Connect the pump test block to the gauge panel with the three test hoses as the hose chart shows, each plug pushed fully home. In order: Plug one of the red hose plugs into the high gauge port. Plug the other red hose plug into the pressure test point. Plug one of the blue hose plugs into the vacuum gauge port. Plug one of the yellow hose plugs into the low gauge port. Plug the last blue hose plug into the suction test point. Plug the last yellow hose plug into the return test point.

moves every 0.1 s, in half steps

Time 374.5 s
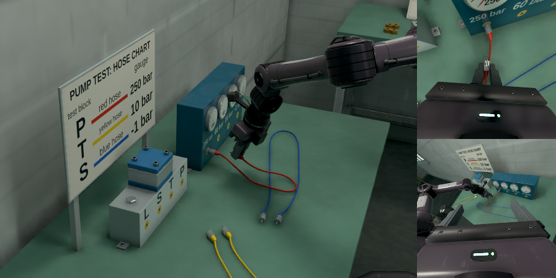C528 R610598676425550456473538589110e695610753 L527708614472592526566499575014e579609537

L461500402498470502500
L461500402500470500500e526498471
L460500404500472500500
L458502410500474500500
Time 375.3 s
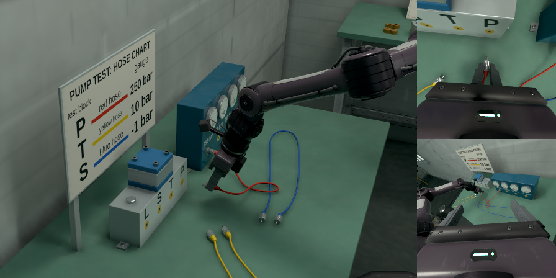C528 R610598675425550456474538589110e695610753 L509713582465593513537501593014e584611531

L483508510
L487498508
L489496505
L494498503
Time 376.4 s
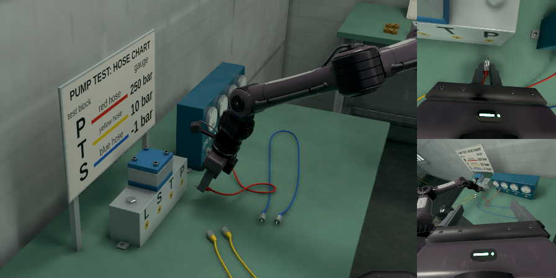C528 R610598676425550456474538589110e695610753 L505714583465593514537500593014e581611534

L506498503
hold
hold
hold
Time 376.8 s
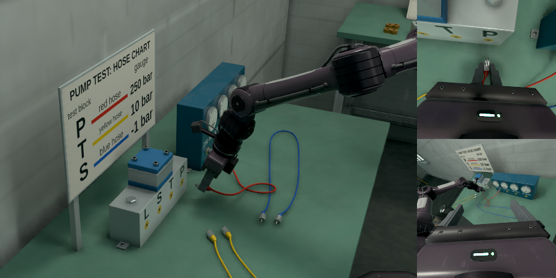C528 R610598676425550456474538589110e695610753 L505714584465593514537500593014e581611534

L487496506
L474496513
L472496514
L476498511
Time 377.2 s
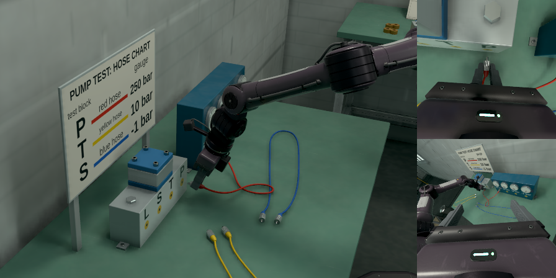C528 R610598676425550456474538589110e695610753 L500714586465593514537500593014e578612538

L483498508
L489496505
L492496503500500502500
L491496505
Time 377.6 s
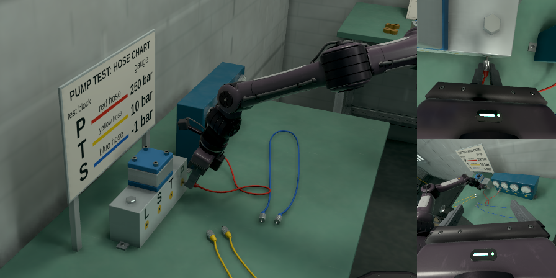C528 R610598676425550456474538589110e695610753 L497714587465593514537500593014e576612541

L489498507
L483496508
L481496510
L476498511
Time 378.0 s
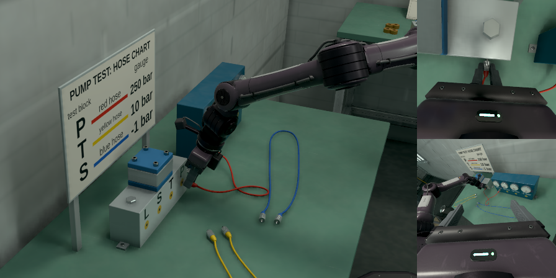C528 R611598675425550456473538589110e695610753 L495714587466593513537501593015e575612544

L476496511
L477496509
hold
L487496506
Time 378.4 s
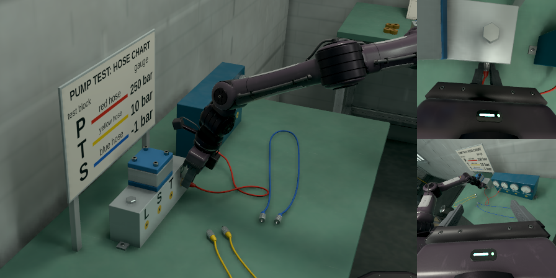C528 R610598676425550456473538589110e695610753 L494715588467593513537500593015e574613546

L497496504
L508496499
L510494499
hold
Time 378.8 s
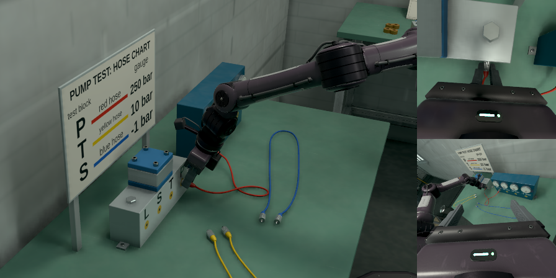C528 R609598676425550456474538589110e695610753 L494715588464593513536501593015e575612543

L508494501
hold
L506496501
hold
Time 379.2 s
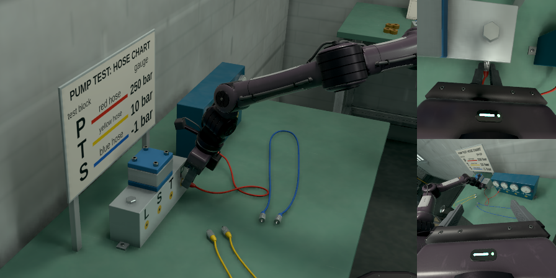C528 R610598676425550456474538589110e695610753 L494715588464592514536500593015e575612543

hold
hold
L506496499500500500520
hold
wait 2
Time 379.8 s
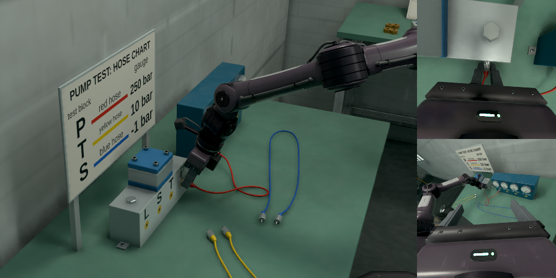C528 R610598676425550456474538589110e695610753 L494715588464592514536500593017e575612543

hold
hold
hold
hold
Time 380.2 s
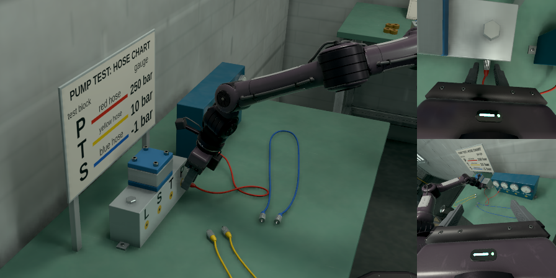C528 R610598676425550456474538589110e695610753 L495714588464592514536500593035e575612543

hold
hold
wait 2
L502496502
hold
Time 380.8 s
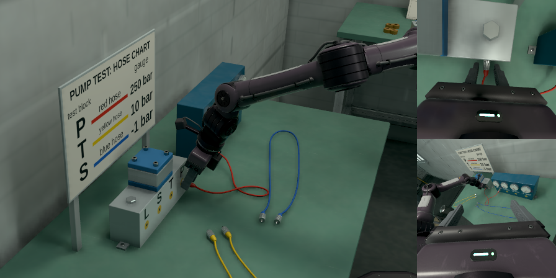C528 R610598676425550456474538589110e695610753 L495714588464592514536500593035e575612543

hold
L502498500
hold
L504496501
L515484496
L528468490
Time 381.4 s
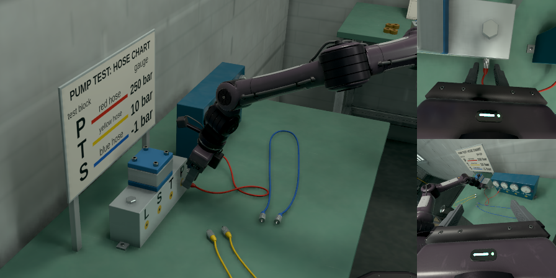C528 R610598676425550456474538589110e695610753 L497712587464592513536500593035e576612542

L545450482500492500500
L561442478500480502500
L561458480501464504500
L554486485501448504500
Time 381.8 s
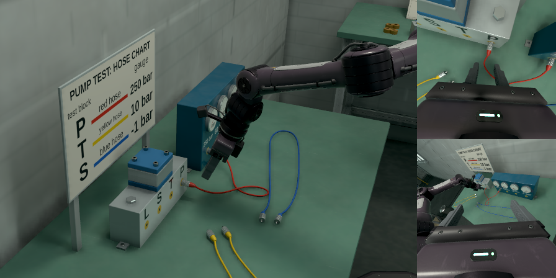C528 R610598675425550456473538589110e695610753 L509703583460592507516500599035e584609530

L548504488500438502500
L546510488499438504500
L546510490499438506500
L548510488499438504500e472498529
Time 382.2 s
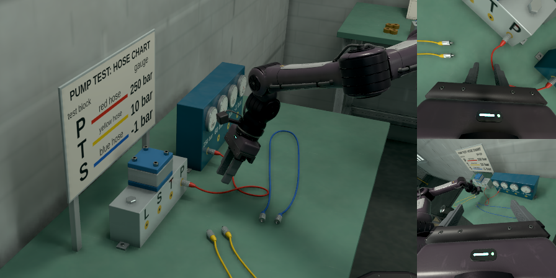C528 R610598676425550456474538589110e695610753 L517705581458590489475500597035e584610531

L550508487497438504500
L550508487496438503500
L550510489496438503500
L550510489497436504500
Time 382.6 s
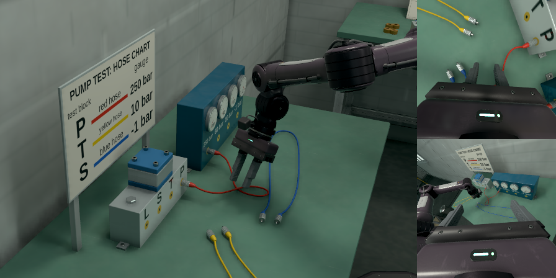C528 R610598676425550456474538589110e695610753 L529707577467589467430500571035e578611539

L552510489497436504500e469496554
L552510489496438501500e467482562
L548506490496444501500e472484557
L543506492496450501500e479486550
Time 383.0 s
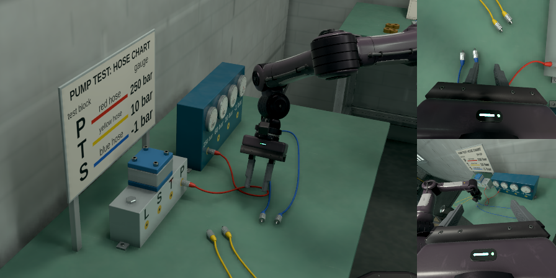C528 R610598676425550456474538589110e695610753 L540710575483587454406500534035e572609550

L533504494496462499500e487488535
L523502497498474500500e490492527
L512502498500486500500e494498517
L506500499
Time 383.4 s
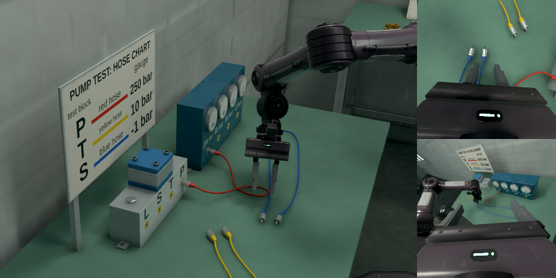C528 R610598676425550456474538589110e695610753 L543711575491586450401500517035e570607555

hold
hold
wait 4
L500500498
hold
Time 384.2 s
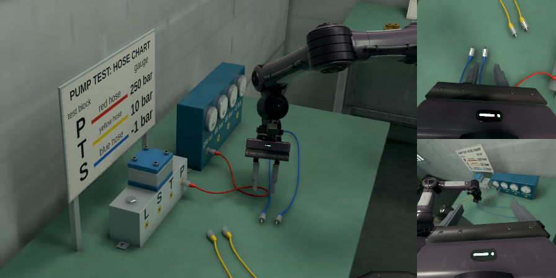C528 R610598676425550456474538589110e695610753 L543711575492587451402500517035e570607555

hold
hold
L504510486500500500492
L502524470
